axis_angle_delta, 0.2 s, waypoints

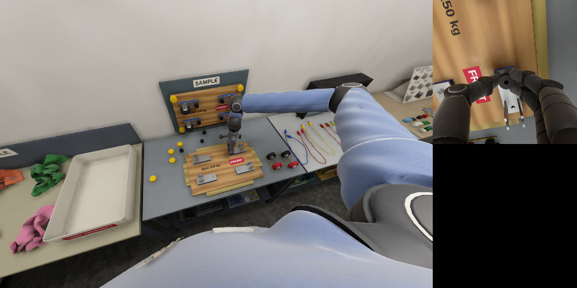R 665 -243 62, 1 0 -100, 98 -22 1, 16, tips 0 -20 176, 15 17 178, -15 20 178. Camera 130 -23 865, 60 -13 -79, -22 -98 0

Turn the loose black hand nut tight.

position: 0.0 -0.1 -0.1; rotation: 0.06 0.04 1.00 1.0; gripper: 1.6; thumb: 0.0 -0.1 0.0; index: 0.0 0.1 0.0; middle: 0.0 0.1 0.0
